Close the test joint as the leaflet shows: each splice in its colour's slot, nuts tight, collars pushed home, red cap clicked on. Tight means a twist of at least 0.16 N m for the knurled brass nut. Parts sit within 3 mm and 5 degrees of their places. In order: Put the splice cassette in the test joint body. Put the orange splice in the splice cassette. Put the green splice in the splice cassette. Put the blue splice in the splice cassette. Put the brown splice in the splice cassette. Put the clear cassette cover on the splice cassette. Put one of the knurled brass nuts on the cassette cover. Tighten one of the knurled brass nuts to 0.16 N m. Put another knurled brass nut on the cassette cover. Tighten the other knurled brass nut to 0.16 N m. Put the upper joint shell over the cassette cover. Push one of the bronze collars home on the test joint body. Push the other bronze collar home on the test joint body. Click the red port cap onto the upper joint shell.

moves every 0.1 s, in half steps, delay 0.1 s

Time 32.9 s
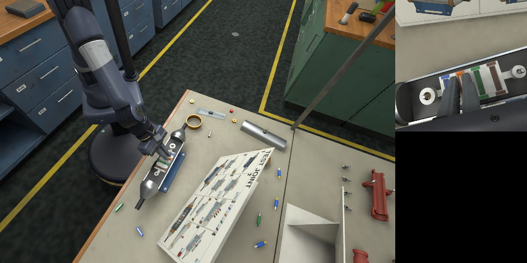C556 R480673335552583478460500408007e416559390

R499500502
R499500502
hold
R499500502500500500509
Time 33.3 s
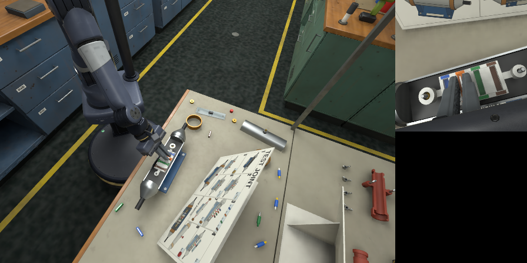C556 R480673335554581477460500408007e416559390

hold
hold
hold
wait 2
R499474502
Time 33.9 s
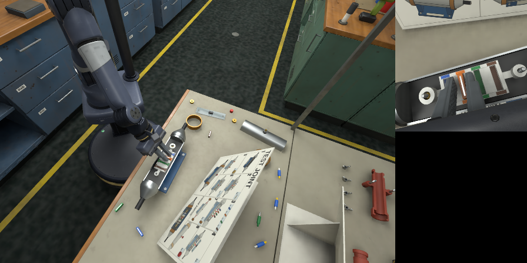C556 R480673335554581476460500408016e416559390

R499450502498500499500
R497438500494500495500
R498444499492500494500
R500466500494500495500
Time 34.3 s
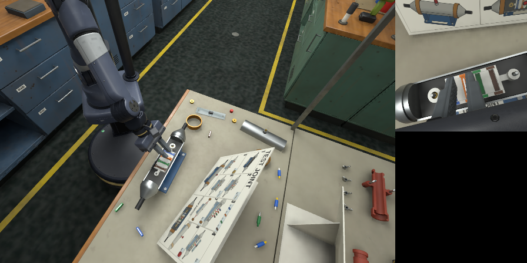C556 R480663335555579474460498408016e410556397

R500488500
hold
hold
hold
B502496504
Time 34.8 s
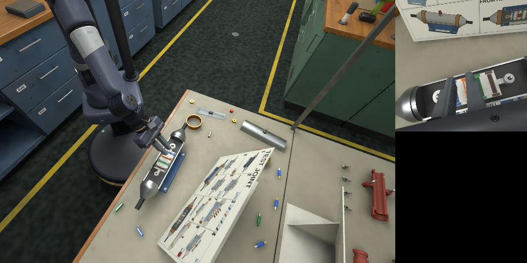C556 R480661335557578473460497408016e410555398

B506490512
B511482520
B515475528
B519469536
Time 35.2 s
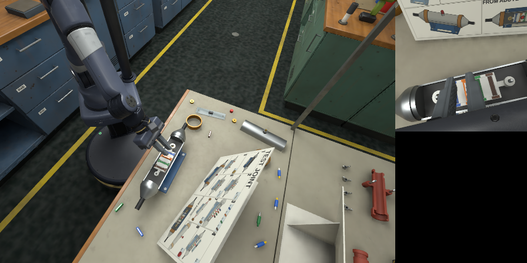C556 R480661334558578476465497406016e407555393

B523464543
B527458549
B530453554
B533449560
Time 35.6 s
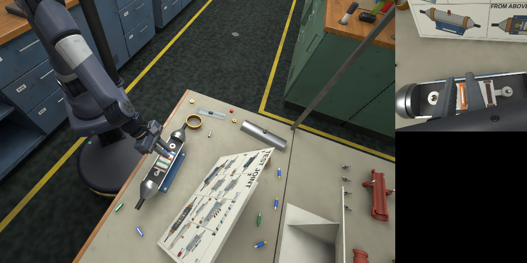C556 R481661332561578485479497402016e400555380

B535446564
B537443567
B539442569
B539442569
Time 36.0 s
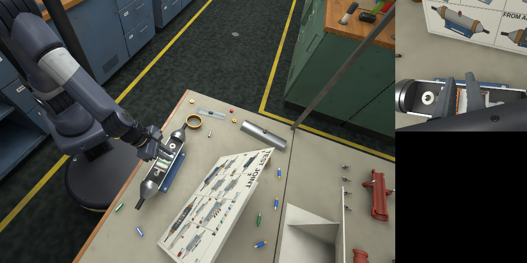C556 R484661328563578497499497400016e395555359

B539441570
B537443567
B537444567
B535446563
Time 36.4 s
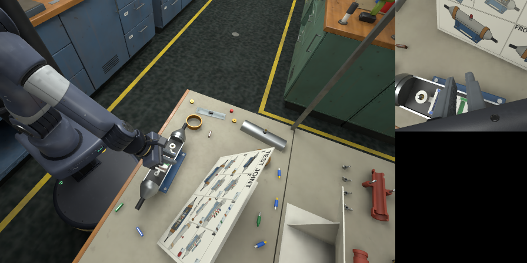C556 R487661326562578510520497402016e393555338

B532450558
B530454554
B527459548
B522465541
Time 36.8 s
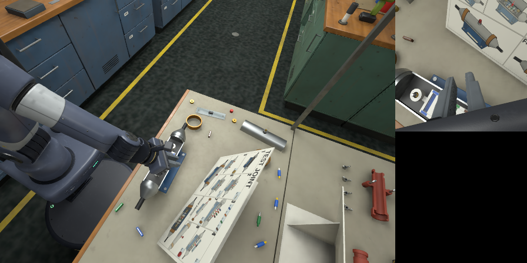C556 R490661324559578520536497407016e396555320

B518470535
B514477527
B510484519
B505491511
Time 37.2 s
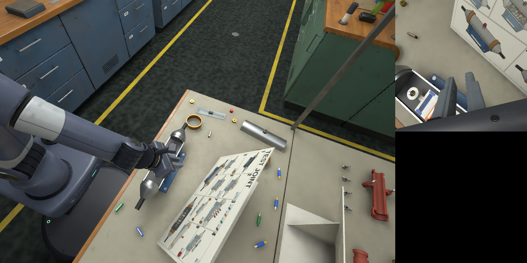C556 R491661323557578525544497410016e398555312

hold
hold
hold
hold
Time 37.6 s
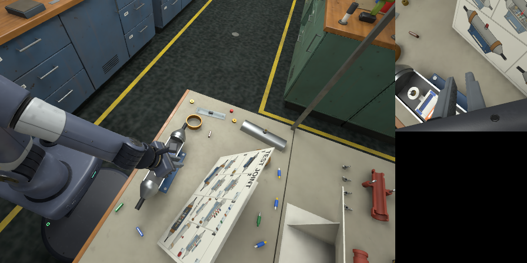C556 R491661324557578526544497410016e398555311

R470496491496490500500
R437492482490480500500
R411490473486474498500
R399494469486470498540
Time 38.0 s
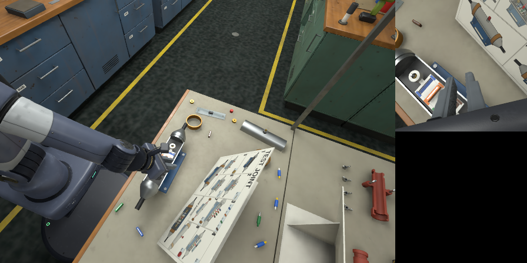C556 R480659320554579527555491417016e389553311

R393500468486470500540
R393506464488472500539
R393514458490476502500
R398522453492482504500
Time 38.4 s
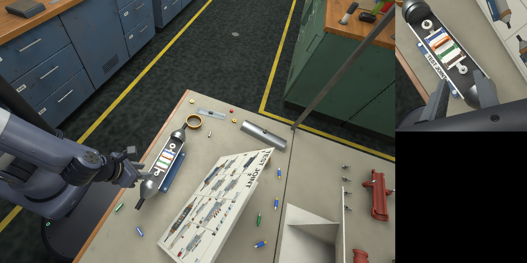C556 R457660312549582531570484431046e374551311

R410534451496486506500
R422544449502490510500
R440554446506494512500
R458558447510494512500
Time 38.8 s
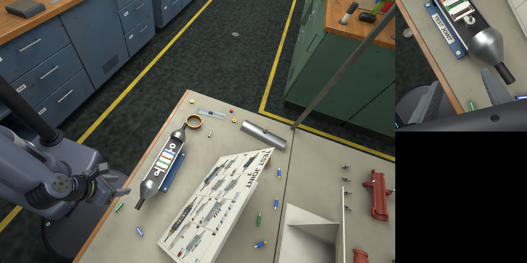C556 R440669302542584535576489437058e376551308

R478558453514492510500
R491552458514490508500
R499542468510490504500
R501530476506492500500
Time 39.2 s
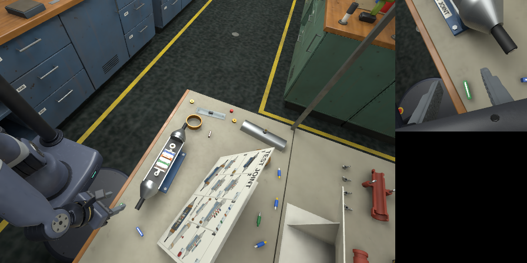C556 R438680293535582546581499442058e391556291

R502516488
R500506496500498500500
hold
hold
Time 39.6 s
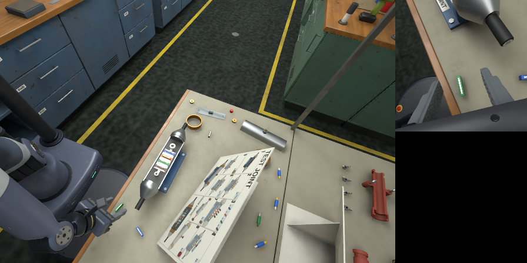C556 R438682291534581548582499443058e393558287

R496524508502502502471
R492546514502504502500
R494546510
R496534504
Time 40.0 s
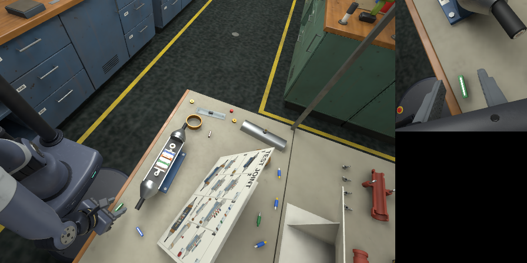C556 R437689293534581548581500442040e399561282

R498518500
hold
hold
R500498500500500500478
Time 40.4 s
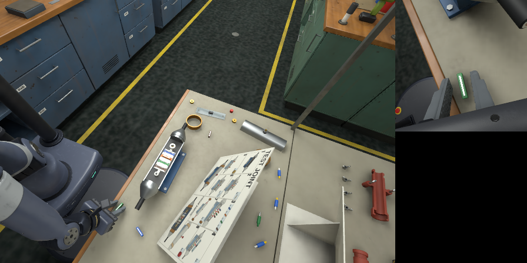C556 R437692293534581548582500442029e401563280

hold
hold
hold
hold
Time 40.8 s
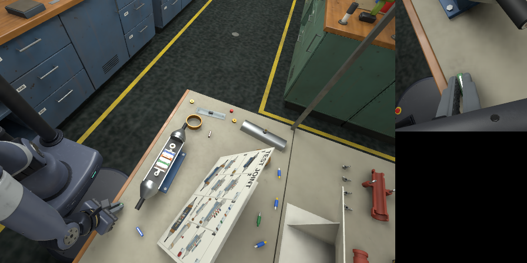C556 R437692293534581548582500442008e401563280

R498500500500500500497
R498498500
R498492500
R500484500
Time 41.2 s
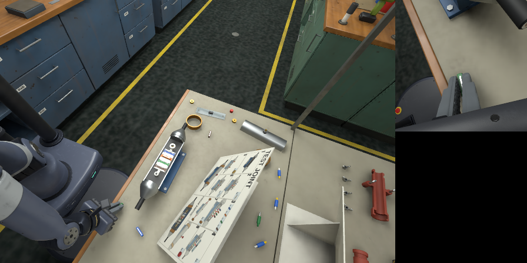C556 R437691293534581548581500442007e400562281

R500470500
R500458500
R498462500
R498470500
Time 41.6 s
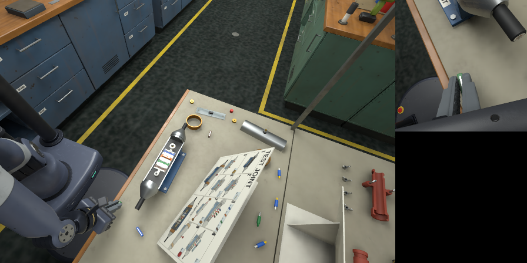C556 R437684293534581548582500442007e394558287

R498484500
hold
hold
hold
R500498500
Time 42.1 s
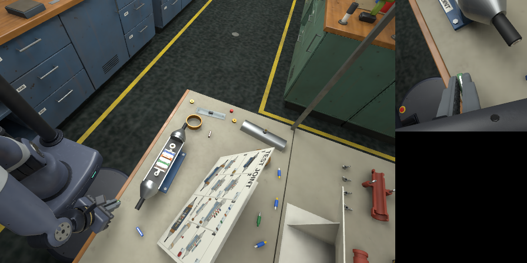C556 R437682293534581548582500442007e392557289

R504494502498504500500
R508484502494512496500
R512474506490522494500
R516466507486528492500
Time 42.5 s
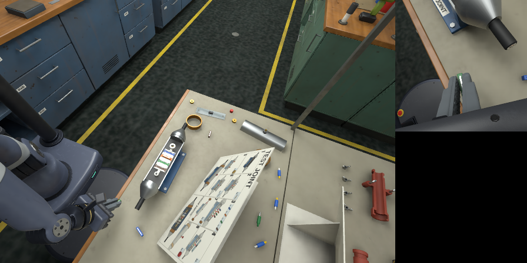C556 R438679294540582541576496435007e388554294

R518462511486530488500
R522458513488532486500
R527456517489532484500
R531456523491532484500
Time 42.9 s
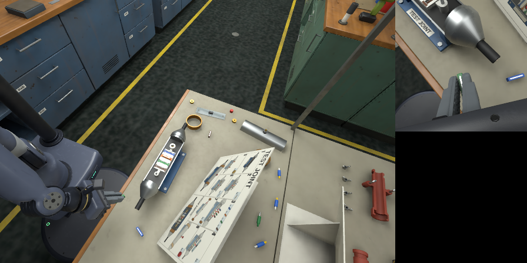C556 R443670297555581522558483420007e375551309

R535456527495532484500
R537460531500528486500
R537468535506526488500
R539474537508526490500
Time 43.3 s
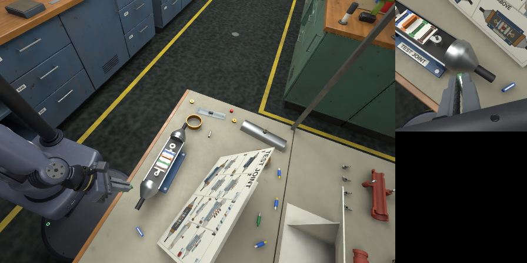C556 R451662303566575508537477410007e364550314

R541480539510526494500
R541486541512526496500
R541494541514528500500
R541500541514532502500
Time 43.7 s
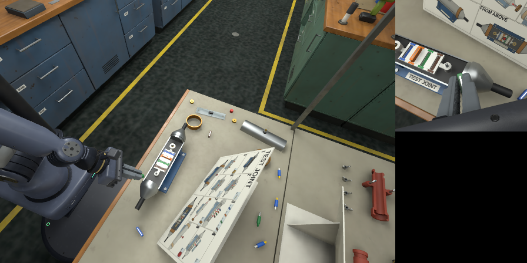C556 R460660312569573499516484403007e367550313

R541504541514534504500
R539508541514534506500
R535510537512532506500
R531512533510532506500
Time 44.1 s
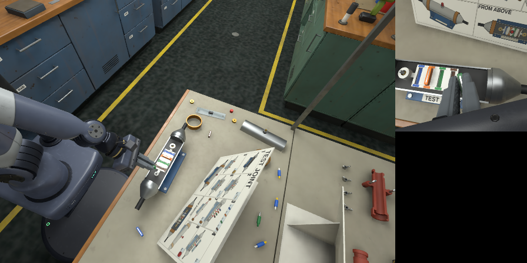C556 R468661321564576489491493401007e379551315

R529514529510534506500
R527516527510534506500
R523514523508530506500
R517510519506524504500
